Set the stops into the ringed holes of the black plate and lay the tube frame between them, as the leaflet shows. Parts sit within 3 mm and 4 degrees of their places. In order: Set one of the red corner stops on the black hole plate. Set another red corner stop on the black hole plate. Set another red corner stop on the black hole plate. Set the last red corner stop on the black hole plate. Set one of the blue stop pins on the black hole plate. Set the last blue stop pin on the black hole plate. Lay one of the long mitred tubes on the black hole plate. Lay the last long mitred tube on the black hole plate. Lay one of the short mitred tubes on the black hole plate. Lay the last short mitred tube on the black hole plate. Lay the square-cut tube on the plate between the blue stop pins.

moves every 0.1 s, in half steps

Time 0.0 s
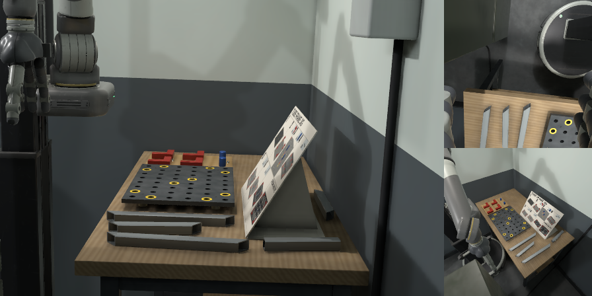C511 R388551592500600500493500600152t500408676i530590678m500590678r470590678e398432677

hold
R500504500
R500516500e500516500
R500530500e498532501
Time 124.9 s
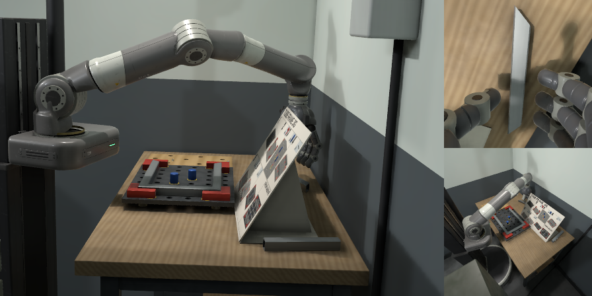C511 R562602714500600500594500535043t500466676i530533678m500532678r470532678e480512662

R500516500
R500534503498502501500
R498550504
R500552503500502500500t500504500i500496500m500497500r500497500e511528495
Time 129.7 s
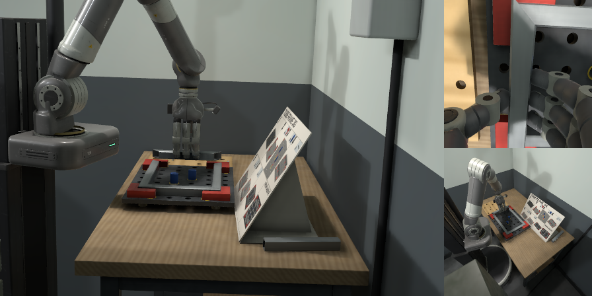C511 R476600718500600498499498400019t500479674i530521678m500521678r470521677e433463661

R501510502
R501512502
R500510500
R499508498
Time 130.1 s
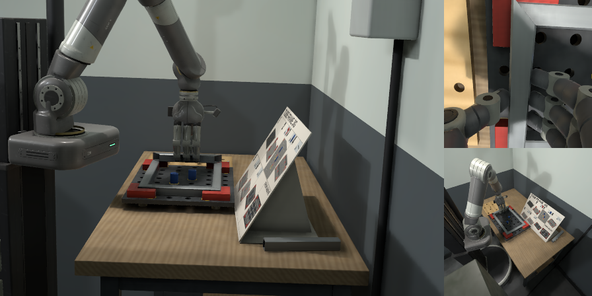C511 R476603718500600498499498400019t500479674i530521678m500521678r470521677e435464662

R499506496
R499510496
R499516498
R500518500
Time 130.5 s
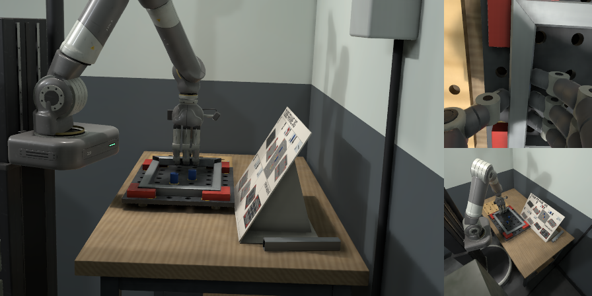C511 R476605718500600498499498400019t500479674i530521678m500521678r470522677e437465662

R500514500
R500510500
R500504500
hold
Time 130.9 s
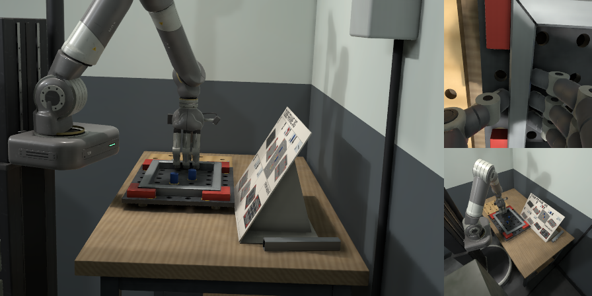C511 R476608718500600498499498400019t500479674i530521678m500521678r470522677e439466663

hold
Rt500512495i500492497m500492497r500493498
Rt500501500i500499500m500499500r500499500
Rt500499500i500501500m500501500r500501500
R500494500t500498500i500503500m500503500r500503500
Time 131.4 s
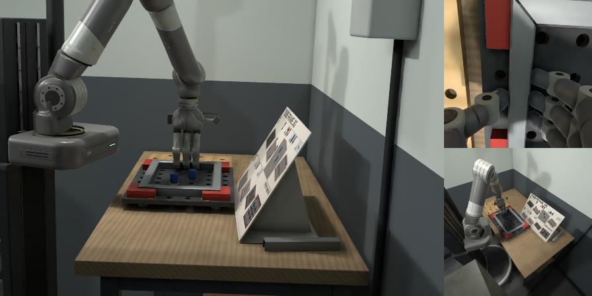C511 R476608718500600498499498400022t500477675i530522678m500523678r470523678e439466663

R500480500t500497500i500504500m500504500r500504500e487494492
R500462500t500492500i500508500m500508500r500508500e475488488
R499448498t500490500i500508500m500508500e461480490
R500440500r500505500e453478492
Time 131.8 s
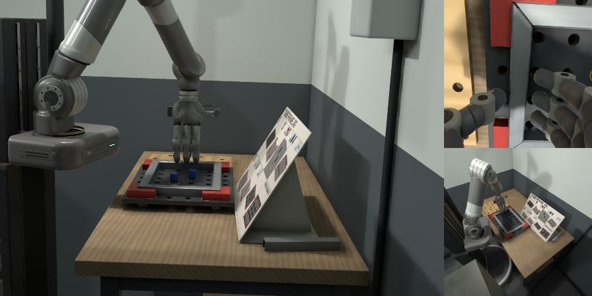C511 R476600718500600498499498400035t500471675i530530678m500530678r470530678e433463661

R500446500503500500500t500495501r500503500e456482489
R499458498504500502500
R499478498
Rt500499500
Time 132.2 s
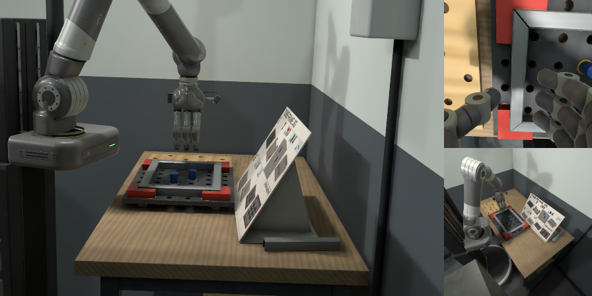C511 R476591718500600500499500400043t500466676i530532678m500532678r470532678e425460660

hold
hold
Rt500499500i500501500r500501500
Rt500491503i500513503m500509502r500514503
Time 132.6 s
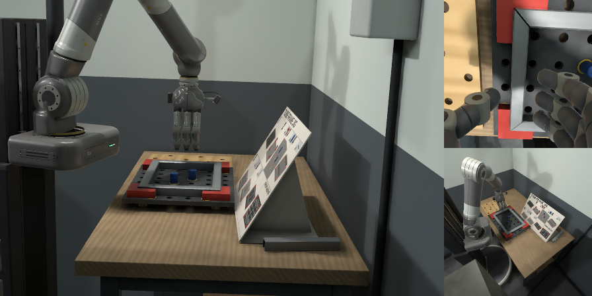C511 R476591718500600500499500400044t500465676i530532678m500532678r470533678e426460660

Rt500473506i500540504m500527505r500543503
Rt500455503i500574489m500545502r500565494
Rt500452498i500567483m500546498r500572479
Rt500467495i500550477m500533495r500543483
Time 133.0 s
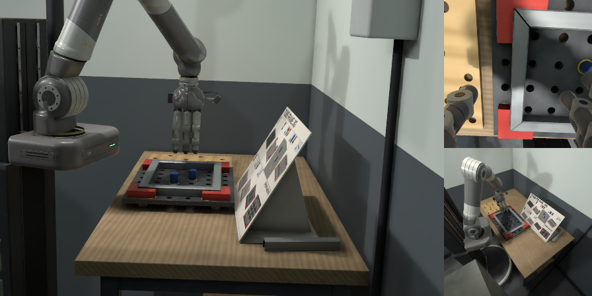C511 R476591718500600500499500400124t500427681i530599674m500574682r470597675e426460660

Ri500522486m500516496r500522487
Rt500490496i500513490r500512490
Rt500494498
R500500497t500501499m500496500
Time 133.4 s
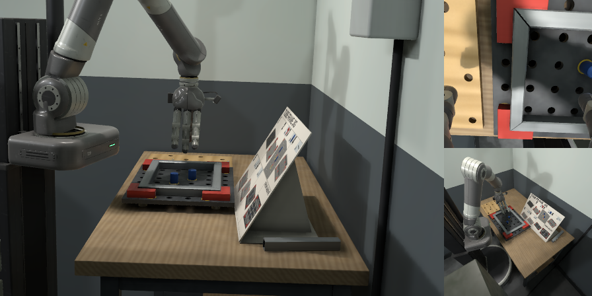C511 R476591718500600500499500400152t500408676i530624658m500590678r470622659e426460660

R501500480t500511500m500488500r500503498
R502498457t500511500m500488500
R504498429t500510499m500489499
R504500409t500508499m500489499
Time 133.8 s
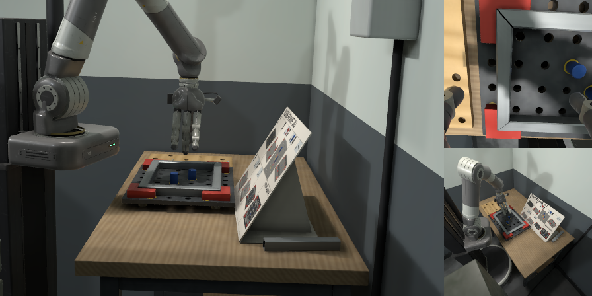C511 R477591709500600500499500400133t500420676i530625657m500576678r470625656e421459658

R505500396500500500500t500507500m500489500
R506500393500498500500t500506500m500488500
R505500392t500507499m500487500
R506500393t500508499m500490500
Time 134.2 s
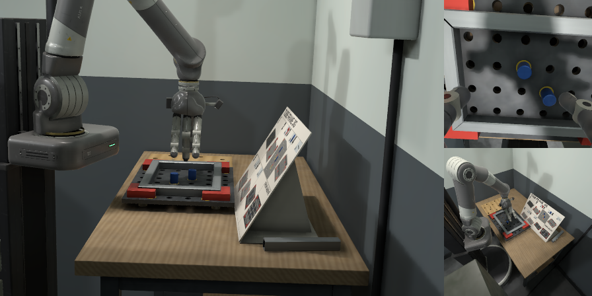C511 R478591686500600501500501400111t500428676i530625657m500562678r470625657e410456657

R505500392497498500500t500508499
R506498393t500509500
R504498394498498501500t500509500
R503500393t500500501i500499501m500494500
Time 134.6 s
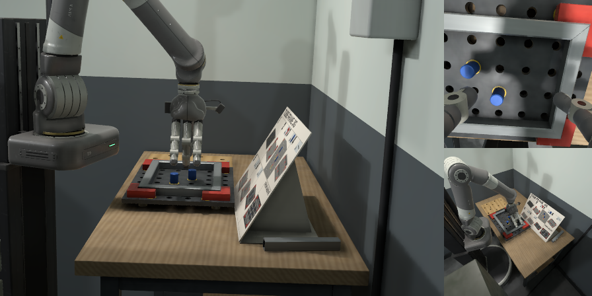C511 R479591662500600501502501400096t500437676i530625657m500556678r470625657e406455656

R505500392t500509501i500496503m500480499r500497503
R506500393497498500500t500503500i500499500m500501500r500499500e506504464
R508500394i500501499m500503500
R507500392497498500500t500501499m500510500r500502498
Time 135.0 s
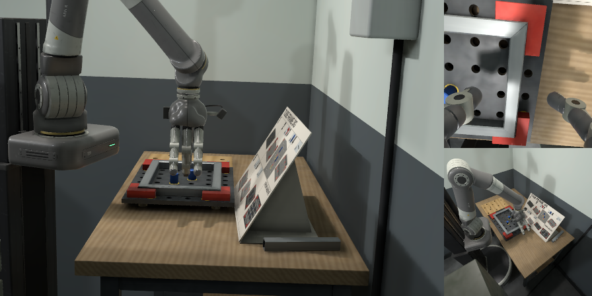C511 R480591638500600501503501400086t500442676i530623658m500551678r470623658e408456648

R508500394m500505500
R510500395500498500500
R511500394500498500500
R513500393497498500500
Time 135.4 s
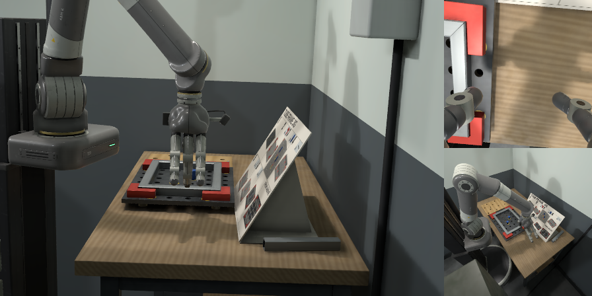C511 R483591614500600501505501400090t500442676i530625657m500555678r470625657e410459637

R514502395497498500500
R517502395497498500500e514526436
R520502396498498501500
R521502395498498501500
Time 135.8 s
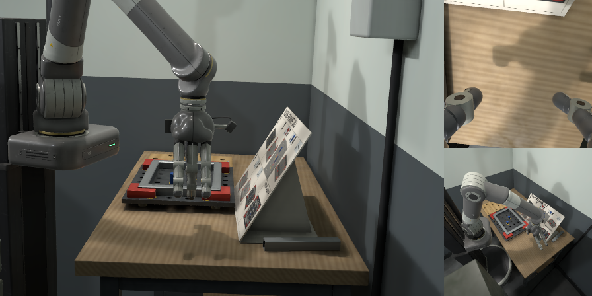C511 R486592591500600501507501400090t500442676i530625657m500555678r470625657e414464623

R525504397499496498500
R530504396
R534504398
R541506402497498500500
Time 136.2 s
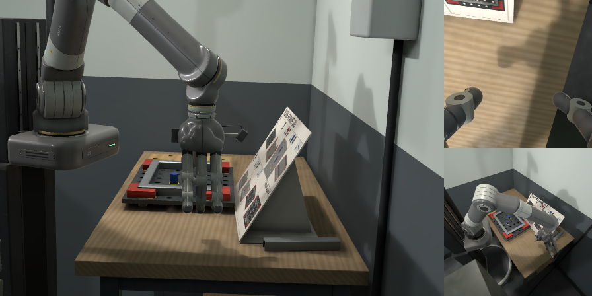C511 R493593568500600501508501400090t500442676i530625657m500555678r470625657e419473610

R553508412e537558442
R563510419
R581514441499498498500
R596518467
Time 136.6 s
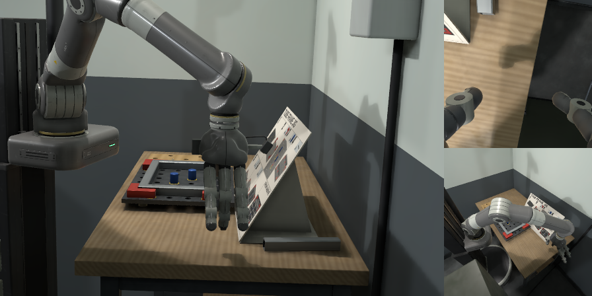C511 R506595550500600501510501400090t500442676i530625657m500555678r470625657e430487598

R605518490497498500500
R607518503
R607518510
R606520516
